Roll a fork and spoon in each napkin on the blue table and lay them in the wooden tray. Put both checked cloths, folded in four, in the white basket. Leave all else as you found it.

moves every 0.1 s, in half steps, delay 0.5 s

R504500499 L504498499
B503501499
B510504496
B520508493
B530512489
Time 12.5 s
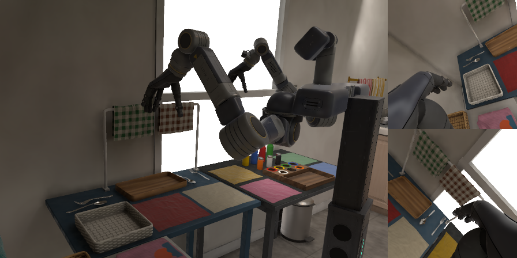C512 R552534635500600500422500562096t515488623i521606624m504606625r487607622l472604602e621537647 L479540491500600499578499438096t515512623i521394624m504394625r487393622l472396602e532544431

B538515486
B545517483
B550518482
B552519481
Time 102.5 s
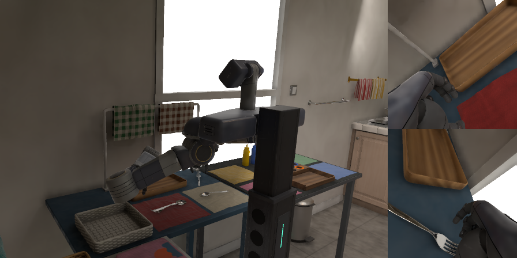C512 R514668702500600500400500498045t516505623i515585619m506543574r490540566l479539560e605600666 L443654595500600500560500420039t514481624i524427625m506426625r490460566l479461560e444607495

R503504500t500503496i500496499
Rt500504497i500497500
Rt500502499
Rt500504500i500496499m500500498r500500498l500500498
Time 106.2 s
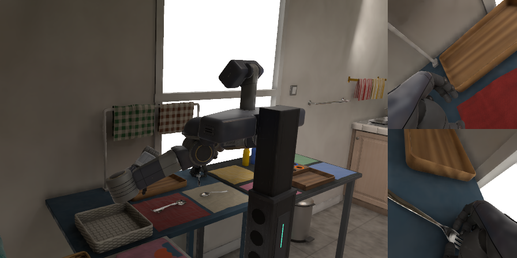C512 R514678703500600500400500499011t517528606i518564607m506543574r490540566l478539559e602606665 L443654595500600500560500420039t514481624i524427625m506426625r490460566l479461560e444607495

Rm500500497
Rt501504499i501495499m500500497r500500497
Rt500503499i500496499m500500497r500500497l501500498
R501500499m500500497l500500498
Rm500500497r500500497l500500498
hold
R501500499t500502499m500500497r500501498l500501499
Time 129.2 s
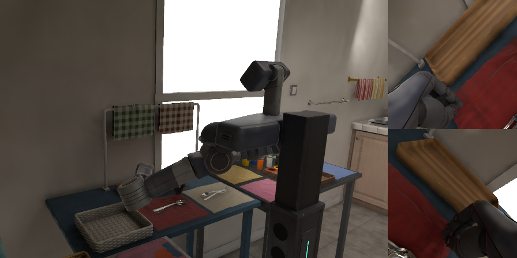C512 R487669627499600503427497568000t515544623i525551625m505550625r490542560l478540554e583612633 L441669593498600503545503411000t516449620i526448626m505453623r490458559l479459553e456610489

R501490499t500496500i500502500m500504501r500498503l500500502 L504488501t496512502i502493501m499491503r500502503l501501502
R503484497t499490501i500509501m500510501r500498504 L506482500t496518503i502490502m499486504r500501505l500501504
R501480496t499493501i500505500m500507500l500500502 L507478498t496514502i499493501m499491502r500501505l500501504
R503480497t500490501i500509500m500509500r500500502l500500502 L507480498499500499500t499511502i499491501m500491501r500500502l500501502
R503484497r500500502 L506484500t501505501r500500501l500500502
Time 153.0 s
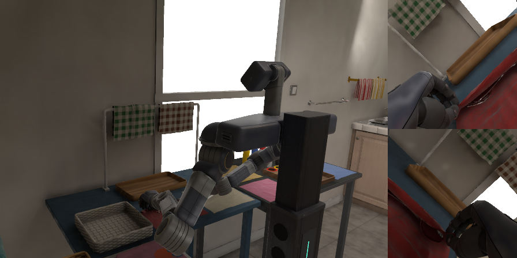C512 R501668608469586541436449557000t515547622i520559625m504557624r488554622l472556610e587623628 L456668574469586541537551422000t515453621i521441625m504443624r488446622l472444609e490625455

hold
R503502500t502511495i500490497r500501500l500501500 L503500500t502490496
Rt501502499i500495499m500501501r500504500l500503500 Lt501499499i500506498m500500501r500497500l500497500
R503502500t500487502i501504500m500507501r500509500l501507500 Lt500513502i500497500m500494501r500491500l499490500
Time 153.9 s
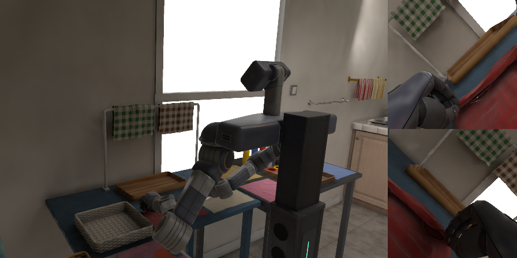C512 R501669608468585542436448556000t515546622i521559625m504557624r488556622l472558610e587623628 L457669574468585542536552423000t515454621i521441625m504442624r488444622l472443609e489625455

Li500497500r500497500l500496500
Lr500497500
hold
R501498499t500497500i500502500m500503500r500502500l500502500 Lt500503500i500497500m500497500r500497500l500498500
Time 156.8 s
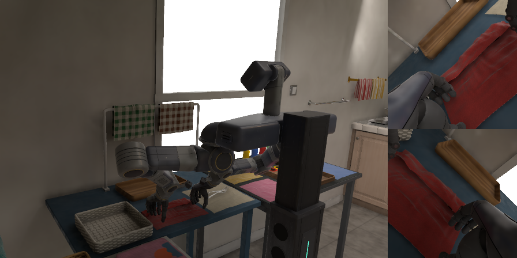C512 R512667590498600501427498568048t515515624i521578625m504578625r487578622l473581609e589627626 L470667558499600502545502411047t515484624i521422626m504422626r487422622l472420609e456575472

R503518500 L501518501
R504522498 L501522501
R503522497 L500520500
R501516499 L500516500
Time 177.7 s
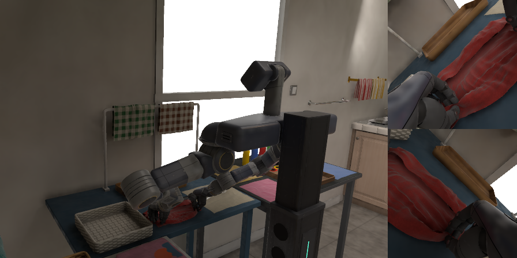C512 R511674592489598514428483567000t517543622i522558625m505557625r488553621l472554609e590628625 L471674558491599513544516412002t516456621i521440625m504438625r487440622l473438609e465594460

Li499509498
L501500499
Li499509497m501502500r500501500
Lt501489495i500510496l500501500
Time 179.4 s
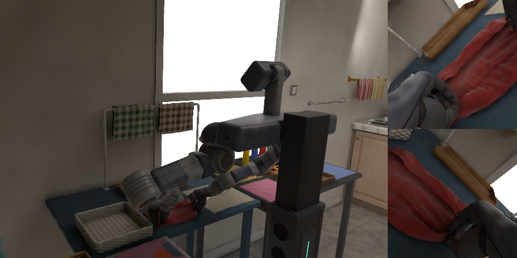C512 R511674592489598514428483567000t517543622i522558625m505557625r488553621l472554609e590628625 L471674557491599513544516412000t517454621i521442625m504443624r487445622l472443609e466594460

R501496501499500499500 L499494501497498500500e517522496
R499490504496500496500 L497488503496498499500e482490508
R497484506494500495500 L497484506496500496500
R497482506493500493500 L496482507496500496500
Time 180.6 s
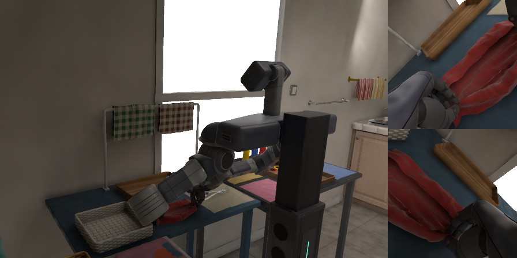C512 R510669594495600506427493568000t517543622i522558625m505557625r488553621l472554609e590626626 L469669560495600506545508411000t516454621i521441625m504443624r487446622l472444609e471602457

R487490521490500493500e492482509 L483488522490500493500e469462547
R486490522490500491500 L481488524491500492500
R484490526488500492500 L482490527490500491500
R484492526488500492500 L482492527488500492500
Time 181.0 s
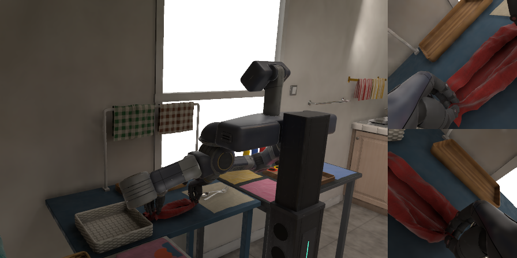C512 R507665598501600499427502568000t517543622i522558625m505557625r488552621l472554609e589624628 L465665564501600498545498411000t516454621i521441625m504443624r487446622l472444609e460593467

R484494526490500493500 L482494527488500492500
R484496524490500493500 L480494528490500493500
R484500524488500492500 L482498527490500493500
R484500524490500491500 L483500525491500492500
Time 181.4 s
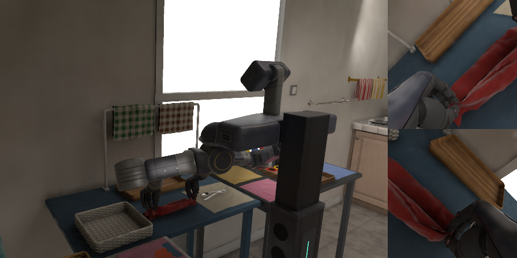C512 R504663602508599490427512568000t517543622i522558625m505557625r488552621l472554609e587620630 L461662569507599491545488411000t516454621i521441625m504443624r487446622l472444609e454585477

R486504522491500492500 L484504524490500491500e490498544
R487506521490500493500 L484506524488500492500e490496547
R487508523491500495500e486490501 L483510522490500493500
R487508521491500495500 L486510522491500495500
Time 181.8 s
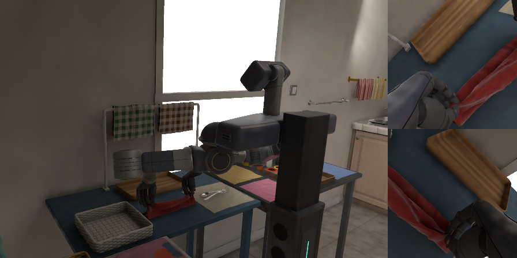C512 R501662607513598483428521566000t517543622i522558625m505557625r488552621l472554609e585619630 L457661574513598483544479413000t516454621i521441625m504443624r487446622l472444609e451583485

R488508516491500495500 L488510519491500495500
R492510515491502495500 L488512516494500495500
R494508513494500495500 L491512513496500496500
R492508512496500496500 L494512513494500497500
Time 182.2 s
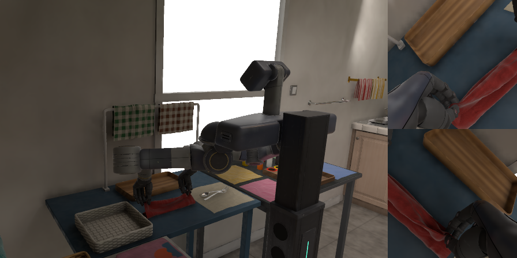C512 R497663612519595475430531564000t517543622i522558625m505557625r488552621l472554609e582617630 L453662579519595475542469415000t516454621i521441625m504443624r487446622l472444609e449582494

R493510510497500497500 L495510512494500497500
R496510510497500497500 L495510509496500496500
L497506506
R501500501
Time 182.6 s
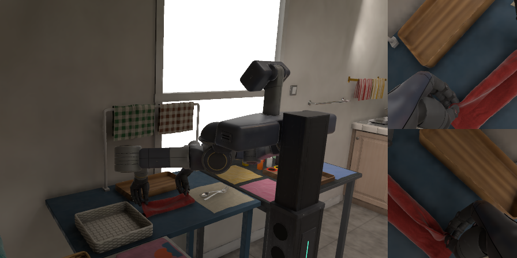C512 R494665616523592468432539562000t517543622i522558625m505557625r488552621l472554609e579615629 L450665584524592469541462417000t516454621i521441625m504443624r487446622l472444609e448584502

hold
hold
hold
R501502501 L501500499
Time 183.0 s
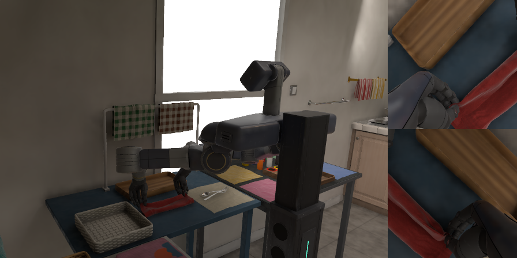C512 R493667618526590466433543561000t517543622i522558625m505557625r488552621l472554609e576615628 L448667586526590465539457419000t516454621i521441625m504443624r487446622l472444609e448587507

R501504501 L500504500501500501500
R499508501503500503500 L501508501503500503500
R497512503504500504500 L501510501504500504500
R499512504506500505500 L500512503506500505500
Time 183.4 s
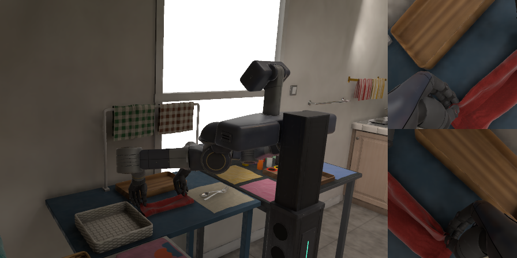C512 R492667618526590465433543561000t517543622i522558625m505557625r488552621l472554609e576615628 L448668586527590465539457419000t516454621i521441625m504443624r487446622l472444609e448587507

R499512504506500505500 L500512503506500505500
R499510504507500507500 L500510503507500507500
R497508506510500507500 L500506503509500508500
R499504504512500508500t500509497i499492497m500496498r500502500l500501500 L500502503513500509500t500494498i500508497m500501500r500499500l500498500
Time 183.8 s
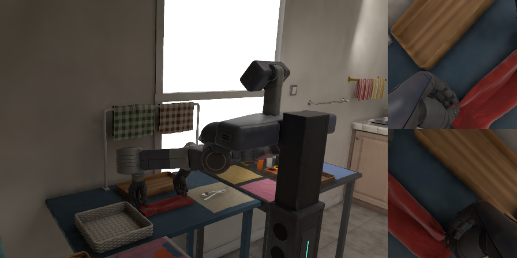C512 R492669619525591466432541561000t517543622i522558625m505557625r488552621l472554609e576616628 L448669587526591467540459418000t516454621i521441625m504443624r487446622l472444609e448588507

R500500503516500512500t499497500i499499499m499502499r500507500l500506500 L500500503516500512500t499506501i500501499m500497501r500494500l500494500e500498482
R500500503521500516500t499487502i499506500m499507500r500512500l500508500e519506506 L499500501519500515500t499516503i500495500m500494501r500491500l500493500
R500500503522500517500t499488502i500504500m500505500r500508500l500508500 L500498503522500517500i500496500m500495501r500493500l500493500
R500498503521500516500t499483502i500512501m500511501r500510500l500510500 L500500506521500516500t499518502i500489501m500491501r500490500l500491500
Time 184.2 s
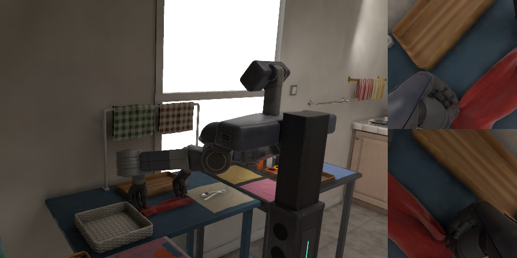C512 R491672620522593470431536563000t517543622i522558625m505557625r488552621l472554609e577617628 L447672587522593470541464416000t516454621i521441625m504443624r487446622l472444609e448590505

R499498504516500515500t499490501i500508501m500507501r500508500l500510500 L499498507519500515500t500510501i500493501l500491500
R495500509513500512500 L496498507515500511500i500495500r500494500
R492500512512500508500t500498500i500502500m500502500 L493498510512500508500t500502500i500498500m500498500r500497500
R491500516510500507500 L491500516509500508500m500499500
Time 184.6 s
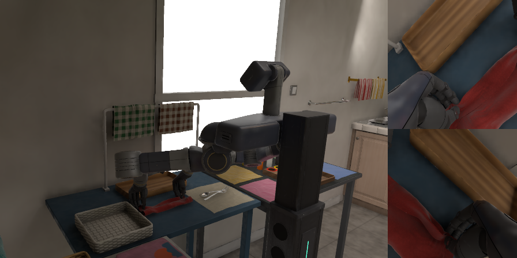C512 R490673622512598484428520567008t516537623i521560625m504560625r488560621l472561609e581619629 L446673589512598484544480412008t516462623i521440625m504439625r487439622l472438609e449590499

R490498518507500507500r500501500l500501500 L488500519507500507500t500501500m500499500e500510508
R490498518506500505500 L488498519506500505500e499506513
R490498518506500505500t500499500m500501500 L489498515506500505500l500499500e500508508
R491500513504500504500 L494498513
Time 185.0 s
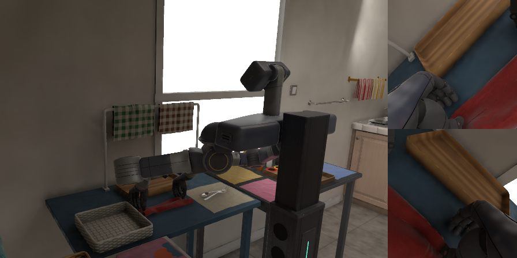C512 R488673623503600495427506568029t515525624i521569626m504568626r487569621l472571609e583620628 L445673591503600496545494411028t515475624i521432626m504432625r487431622l472429609e449593495

R495496509t500498500i500502500m500502500r500502500l500502500 L495496509503500503500t500502500i500498500m500498500r500498500l500498500
R500484503 L500484503501500501500
R503472500499500499500t500497500i500504500m500503500r500503500l500504500e495484509 L503470500499498499500t500504500i500496500m500496500r500496500l500497500
R505456497497500497500e492476512 L504456498496500496500
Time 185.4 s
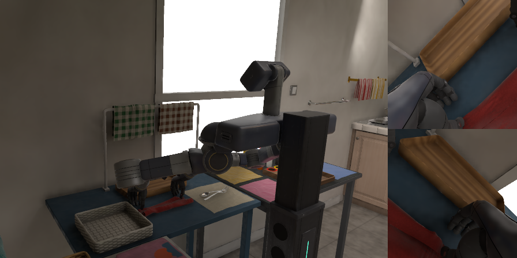C512 R485673627499600501427498568030t515524624i521569626m504569625r487570621l472572609e583620628 L442673595499600501545502411030t515476624i521431625m504431625r487430622l472428609e450595496

R504446496496500496500t500496500i500503500m500504500r500503500l500503500e492474512 L505448497496500496500t500503500i500497500m500497500r500497500l500496500
R505452497i500502500r500503500e492478509 L504452496497500497500t500502500i500498500m500498500
R503464497496500499500 L503464497497500497500
R503480500 L503480500t500501500
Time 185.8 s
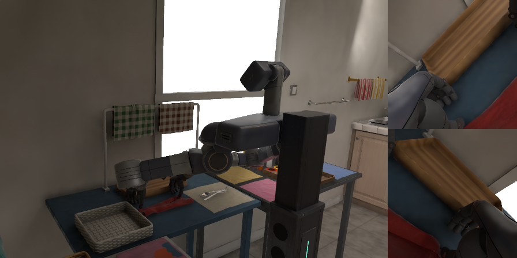C512 R484672629497600503427496568033t515523624i521571626m504571625r487572621l472573609e582620628 L440672597497600504545505411033t515477624i521429625m504429625r487429622l472427609e450596496

R503494500 L504492501
hold
hold
R509500502l501501500 L510498498t500501500i500499500m500499500r500499500
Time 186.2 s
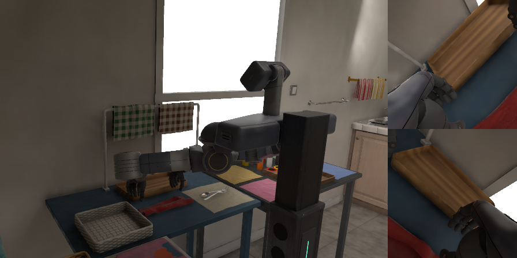C512 R484662629499600501427499568040t515519624i521574626m504575625r487575621l472577609e581615631 L441662596499600501545501411040t515480624i521426625m504425626r487425622l472423609e449588496

R515500508i500501500 L520500499500498500500r500498500l501499500
R525500517 L534500498500496500500i500499500
R535500524t500499500l500501500 L545502497501494501500t500502500i500499500m500499500l500499500
R544502532 L555504496500492503500i500499500l500499500e500514508
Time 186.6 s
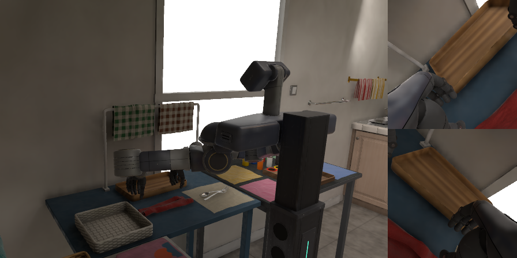C512 R484659629500600500427500568042t515519624i521575626m504575625r487576621l472577609e581614631 L441659596500600500545500411041t515481624i521425625m504425626r487425622l472422609e448586496

R553502537m500501500r500501500 L562504497499492501500i500498500m500499500r500499500e499514516
R559504542e559504512 L568506496500492500500i500499500l500499500e500522518
R563506546e566504511 L571506496500490500500t500501500i500499500m500499500r500498500l500499500e501528520
R568504550503500500500e571504505 L568508496500490500500i500499500r500499500l500499500e503530524
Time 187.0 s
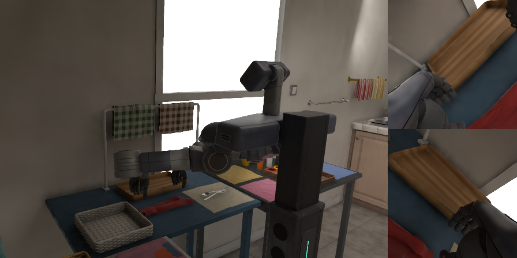C512 R488660631500600500427500568042t515518624i521576626m504575625r487576621l473578609e584615632 L446660596500600500547500412043t515482624i521424625m504424626r487423622l473421609e449587496

R572504551t500499500i500501500r500501500l500501500e572506500 L565508496500492500500t500502500m500498500r500499500l500498500e503530527
R574504553e575504497 L558508495500492500500i500499500e503528527
R575504554m500501500e573502493 L549510496500492500500i500499500r500499500e501524525
R574504553e570500490 L535510497i500499500
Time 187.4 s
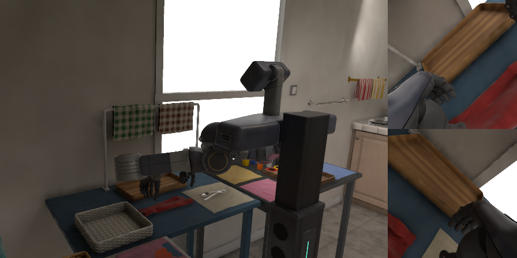C512 R499661640500600500427500568043t515518624i521576626m504576625r487577621l473579609e595616634 L459661595499600501553501415046t515483624i521423625m504423626r487422622l472421609e449591498

R572504551i500501500e564500488 L524512497500498500500
R569504549500500500500e560498487 L513514498
R565504547t501499500r500501500l500501500e553496486 L505516497
R559504542e543494488 L501520496
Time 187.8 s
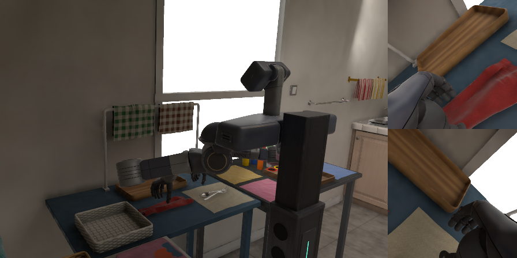C512 R517662653499600501427499568045t514517624i521577626m504577625r487577621l473579609e616617634 L473663594499600501559502419049t515485624i521422625m504421626r487421622l472419609e450599505

R553504540m500501500e538494488 L500524497
R546502533t500499500e531496490 L501524499
R537500525501500501500i500501500e524496492 L501522499
R525500517 L500518497
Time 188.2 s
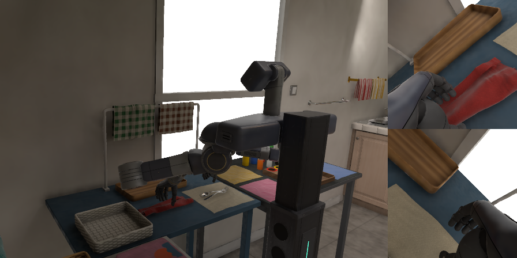C512 R532663664499600501427499568046t515517624i521577626m504577625r487578621l473580609e629617631 L476667594499600501560502420049t515485624i521421625m504421626r487421622l472419609e450602506

R516500509 L500512497
R509500505
hold
R500498497 Lm500499500
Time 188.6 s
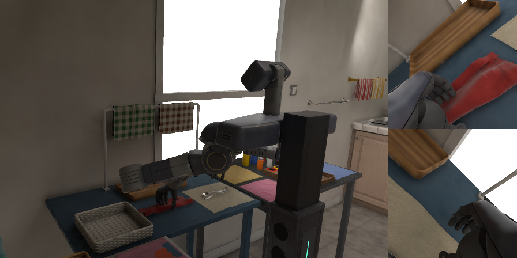C512 R541664671499600501427499568047t515516624i521577626m504578625r487578621l473580609e635616629 L476671594499600501560502420049t515485624i521421625m504421626r487421622l472419609e451604506

hold
Lt500499500m500499500r500503500l500504500
Lt501492499i500504500m500502500r500506500l500506500
L501502499501500501500t501484498i500508499m500504500
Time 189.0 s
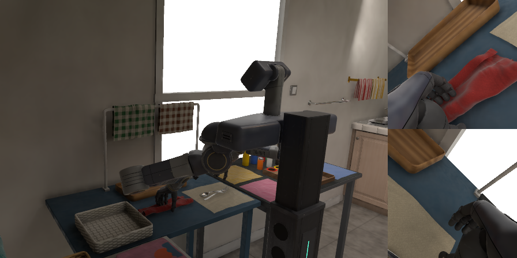C512 R544664674499600501427498568048t515516624i521578626m504578625r487578621l473580609e638616628 L476673594499600502560502420049t515485624i521421625m504421625r487421622l472419609e452605506

Lt502476495i499513498m500507499l500503500
L501502499501500501500t502479495i499513498m500508499r500504500l500504500
Lt502482495i500512498m500509499r500505500l500505500
L503500497501500501500t501487496i500511498m500508499r500507500l500506500
Lt500489497i500510498m500508499r500507500l500506500
